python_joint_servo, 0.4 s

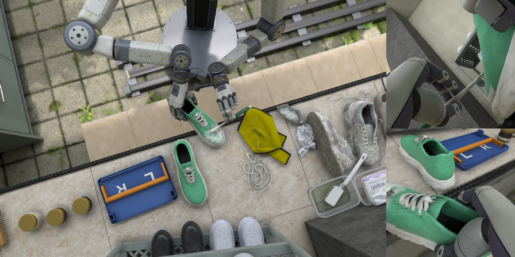R joints 81 31 -98 118 31 -84 138, 545 -29 40, 28 42 -86, 83 -55 0, 57, tips 15 13 124, 20 85 126, 4 85 125, -12 83 121, -27 83 109. L joints 11 15 -45 101 -101 -60 83, 577 122 70, 91 40 -11, -20 18 -96, 6, tips 16 -34 124, 24 -56 125, 6 -53 123, -10 -43 56, -22 -42 51. Torso joints 515. Base. Camera 752 -11 1066, -13 0 -99, -5 100 0
right.servo_j([1.416, 0.532, -1.706, 2.054, 0.537, -1.463, 2.409])
right.gripper.move(0.057)
right.move_thumb(0.015, 0.013, 0.124)
right.move_index(0.020, 0.085, 0.126)
right.move_middle(0.004, 0.085, 0.125)
right.move_ring(-0.012, 0.083, 0.121)
right.move_little(-0.027, 0.083, 0.109)
left.servo_j([0.192, 0.270, -0.777, 1.757, -1.760, -1.053, 1.445])
left.gripper.move(0.006)
left.move_thumb(0.016, -0.034, 0.124)
left.move_index(0.024, -0.056, 0.125)
left.move_middle(0.006, -0.053, 0.123)
left.move_ring(-0.010, -0.043, 0.056)
left.move_little(-0.022, -0.042, 0.051)
torso.move(0.515)
base.move(0.000, 0.000, 0.000)

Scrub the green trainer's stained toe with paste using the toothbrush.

right.servo_j([1.416, 0.532, -1.706, 2.053, 0.537, -1.461, 2.408])
right.gripper.move(0.042)
right.move_thumb(0.015, 0.040, 0.119)
right.move_index(0.021, 0.071, 0.125)
right.move_middle(0.004, 0.076, 0.124)
right.move_ring(-0.012, 0.078, 0.120)
left.servo_j([0.178, 0.239, -0.722, 1.855, -1.519, -0.919, 1.075])
left.gripper.move(0.000)
left.move_thumb(0.017, -0.046, 0.121)
left.move_index(0.022, -0.049, 0.123)
left.move_middle(0.005, -0.049, 0.121)
left.move_little(-0.022, -0.042, 0.052)
